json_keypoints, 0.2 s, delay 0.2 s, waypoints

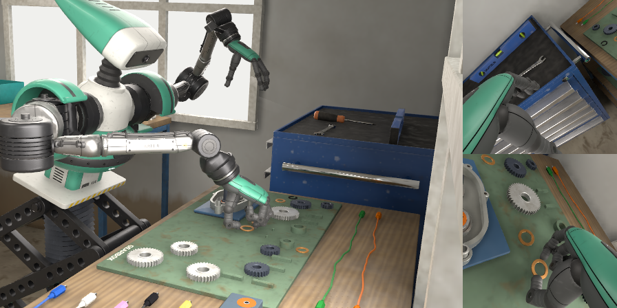R 604 -187 10, 0 0 -100, 79 61 0, 15, tips 17 25 107, 18 66 108, 6 44 69, -10 40 61, -21 39 55. L 380 330 265, 0 0 -100, -100 0 0, 96, tips 15 12 123, 21 -106 124, 4 -106 125, -13 -107 122, -28 -104 102. Base. Camera 963 -1169 422, -37 90 -23, 92 39 5
{"right": {"points": [604.0, -187.3, 130.5, 589.8, -197.8, 10.5, 617.3, -176.4, 10.4], "thumb": [17.2, 25.3, 106.9], "index": [17.6, 66.5, 108.1], "middle": [6.2, 43.8, 68.9], "ring": [-9.8, 40.0, 61.1], "little": [-21.0, 39.4, 55.3]}, "left": {"points": [380.0, 329.6, 385.4, 321.9, 329.6, 265.5, 437.9, 329.6, 265.3], "thumb": [15.0, 12.0, 123.1], "index": [21.1, -105.7, 124.2], "middle": [4.0, -106.2, 125.3], "ring": [-12.5, -106.9, 121.5], "little": [-28.1, -104.4, 102.2]}, "base": [0.0, 0.0, 0.000]}

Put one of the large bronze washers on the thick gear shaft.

{"right": {"points": [591.7, -169.7, 170.1, 584.3, -174.4, 50.0, 600.1, -162.1, 50.2], "thumb": [17.0, 27.6, 105.7], "index": [18.3, 61.6, 106.3], "middle": [6.2, 43.8, 65.9], "ring": [-9.8, 41.0, 58.0], "little": [-21.0, 40.4, 53.3]}, "left": {"points": [379.3, 329.6, 385.7, 321.2, 329.6, 265.7, 437.2, 329.6, 265.7]}, "base": [0.1, 0.4, 0.000]}
